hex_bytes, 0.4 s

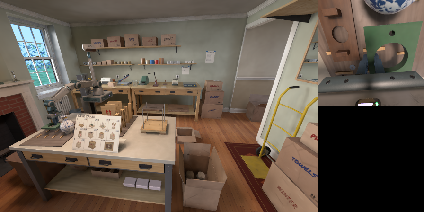R -1104 629 1160, -1 100 1, -5 1 -100, 15. Base. Camera 725, -1 36 93, 100 2 0

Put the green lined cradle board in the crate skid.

8047F0353800800800FFF800800800
